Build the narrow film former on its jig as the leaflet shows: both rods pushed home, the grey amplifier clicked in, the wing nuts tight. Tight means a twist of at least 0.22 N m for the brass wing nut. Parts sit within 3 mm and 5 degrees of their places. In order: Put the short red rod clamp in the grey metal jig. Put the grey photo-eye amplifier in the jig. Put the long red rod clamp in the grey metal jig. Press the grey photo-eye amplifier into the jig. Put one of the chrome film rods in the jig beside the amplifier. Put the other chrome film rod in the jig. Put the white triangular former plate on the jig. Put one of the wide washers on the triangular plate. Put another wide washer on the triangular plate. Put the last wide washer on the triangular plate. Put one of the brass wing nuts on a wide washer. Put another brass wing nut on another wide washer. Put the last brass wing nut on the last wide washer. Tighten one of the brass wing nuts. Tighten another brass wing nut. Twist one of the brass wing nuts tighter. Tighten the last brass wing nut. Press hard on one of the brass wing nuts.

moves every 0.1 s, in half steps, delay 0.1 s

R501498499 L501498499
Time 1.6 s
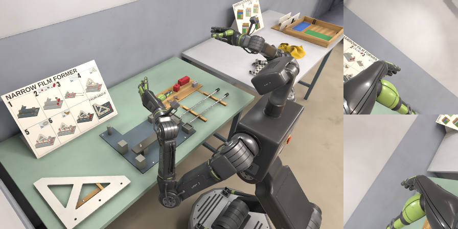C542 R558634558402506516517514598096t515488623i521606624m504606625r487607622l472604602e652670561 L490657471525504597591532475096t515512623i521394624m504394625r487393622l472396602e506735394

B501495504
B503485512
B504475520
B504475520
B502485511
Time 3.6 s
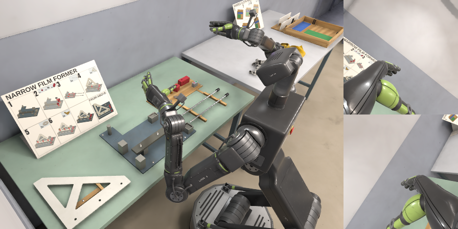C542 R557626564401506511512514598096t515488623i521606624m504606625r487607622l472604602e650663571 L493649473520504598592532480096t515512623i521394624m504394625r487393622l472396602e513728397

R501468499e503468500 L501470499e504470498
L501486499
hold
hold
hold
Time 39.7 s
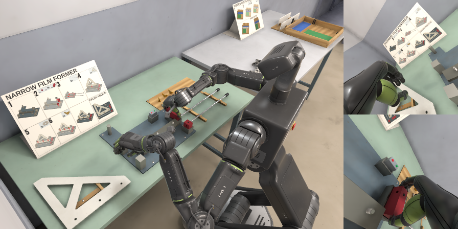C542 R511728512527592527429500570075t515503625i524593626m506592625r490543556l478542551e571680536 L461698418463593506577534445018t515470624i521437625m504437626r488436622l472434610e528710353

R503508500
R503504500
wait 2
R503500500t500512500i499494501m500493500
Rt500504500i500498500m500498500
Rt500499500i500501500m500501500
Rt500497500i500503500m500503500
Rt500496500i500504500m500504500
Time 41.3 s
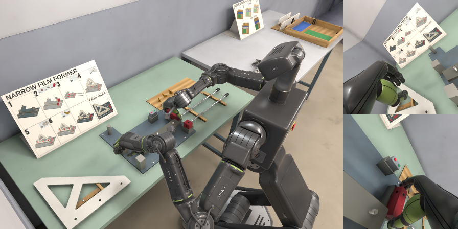C542 R511724512526593526429500570087t515496625i524598626m506598625r490540563l478539557e571675536 L461698418463593506577534445018t515470624i521437625m504437626r488436622l472434610e528710353

R452450504485500516500i500489500m500488500e497450497
R434466506478500520500t500509499i500490499m500489499r500500501e497484497
R427482505475500523500t500509500i500489500m500488500e497504494
R422488506475500526500t500510500i500488500m500488500
R427494505477500525500t500511500i500495500m500495500
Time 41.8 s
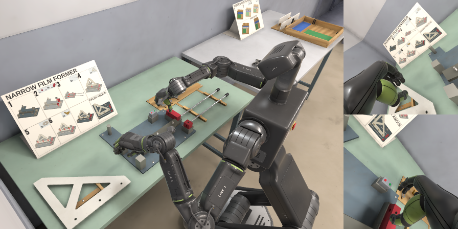C542 R492717513509599508429501570050t515513625i524579626m506577626r490540566l478539559e570670535 L461698418463593506577534445018t515470624i521437625m504437626r488436622l472434610e528710353

R451510503482500519500i500495500m500496500
R475524501490500513500t500503500i500497500
R490522502t500501500i500498500m500498500
Rt501510498i499494499m500494498r500500498l501500499
Rt500501500i500499500m500499500r499500500l501500500
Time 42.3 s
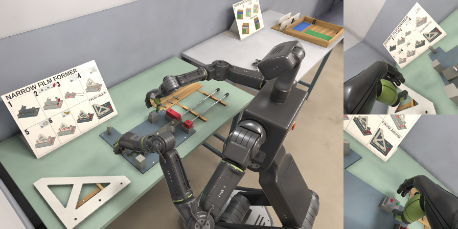C542 R484721513500600500428500570039t515520625i524574625m506573625r490540566l478539559e570674534 L461698418463593506577534445018t515470624i521437625m504437626r488436622l472434610e528710353

Rm500501500r500500501
Rr500500501l500500501
hold
R504498501
hold
hold
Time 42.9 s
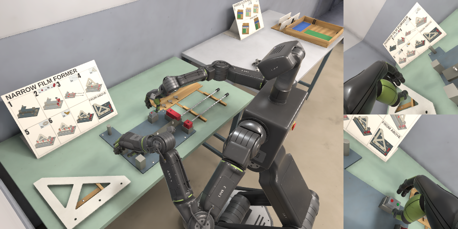C542 R484721513500600500428500570037t515521625i524573625m506573625r490540566l479539560e570674534 L461698418463593506577534445018t515470624i521437625m504437626r488436622l472434610e528710353

hold
R503506500
R503516500
R503522500
R501522501
R501518499499500499500
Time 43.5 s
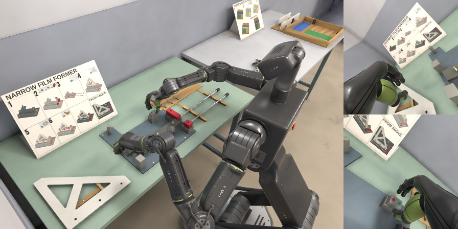C542 R484725513500600500428500570037t515521625i524573625m506573625r490540566l479539560e570677534 L461698418463593506577534445018t515470624i521437625m504437626r488436622l472434610e528710353

R501514499
R503508500500500500500
hold
hold
Rt500507500i500494500m500494500
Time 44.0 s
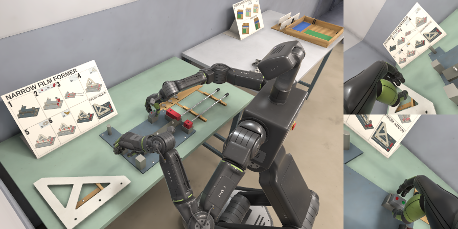C542 R484728513500600500428501570037t515521625i524573625m506573625r490540566l479539560e570678534 L461698418463593506577534445018t515470624i521437625m504437626r488436622l472434610e528710353

Rt500513500i500488500m500488500
Rt500513500i500488500m500488500
Rt500504499i500498499m500499499
Rt501513495i499494497m499495497r500500498l500500498
Rt503527488i498487495m499489494r500500497
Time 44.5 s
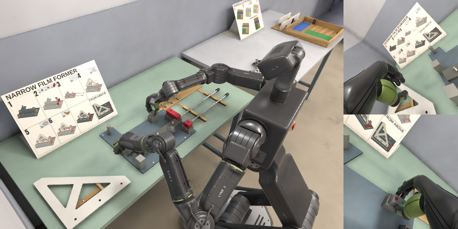C542 R484728513501600500429501570019t515531624i524565625m506565625r490540566l479539559e570678534 L461698418463593506577534445018t515470624i521437625m504437626r488436622l472434610e528710353

R503498500t504534483i497482493m499483492r500500497l501500497
R503504500t504532484i497482493r500500497
R503512500t504533484i497480493m499482492r500500497l501501497
R503518500r500500497
R503524500m499483493r500500497l500500498
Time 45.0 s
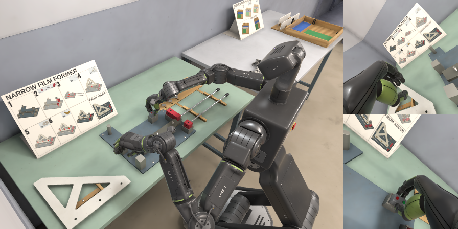C542 R484728513499600500428499570016t514533623i524564625m505564624r490540560l479540555e570679534 L461698418463593506576534445018t515470624i521437625m504437626r488436622l472434610e528710353

R503526500i497481493r500501497l500500498
R503528500e497506494
R503522500i498482493r500501498l500501498
R504516501
R504506501
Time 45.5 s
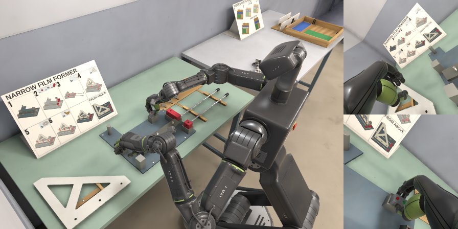C542 R484728513499600500429500570016t514533623i524564625m505564624r490541557l478541552e570678533 L461698418463593506576534445018t515470624i521437625m504437626r488436622l472434610e528710353

R503500500t505534484r499501499l500501499
R503498500
hold
Rt505534483r500502499
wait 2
R503494500
R503488500
hold
